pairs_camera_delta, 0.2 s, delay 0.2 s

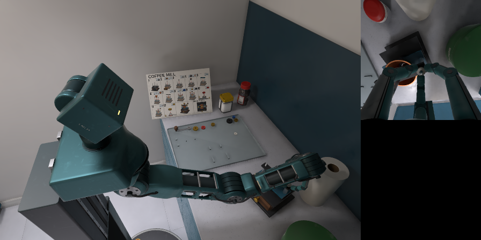R 449 264 885, 4 73 68, -37 65 -67, 17, tips 0 -16 152, 15 9 152, -15 9 152. Base. Camera 991, -4 -73 -68

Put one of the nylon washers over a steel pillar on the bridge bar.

position x=+0 y=+1 z=+1 grip=+10 thumb thumb_x=+0 thumb_y=-5 thumb_z=+0 index index_x=+3 index_y=+2 index_z=-1 middle middle_x=-4 middle_y=+2 middle_z=+0 | base forward=+0 left=+0 turn_left=+0.0
